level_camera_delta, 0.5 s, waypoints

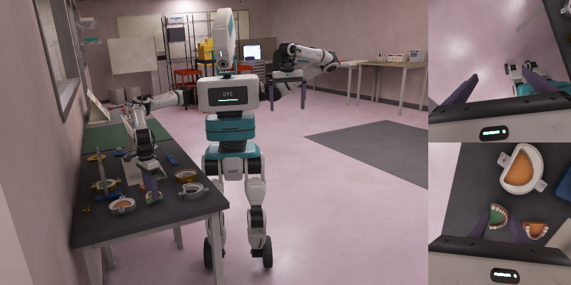R -308 606 1171, 0 100 0, -60 0 80, 56. L 317 325 1411, 0 100 0, -100 0 7, 128. Base. Camera 1498, -2 32 95, 100 7 0

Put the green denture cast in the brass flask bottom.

R519463576500514500494 L500500500 B500500500
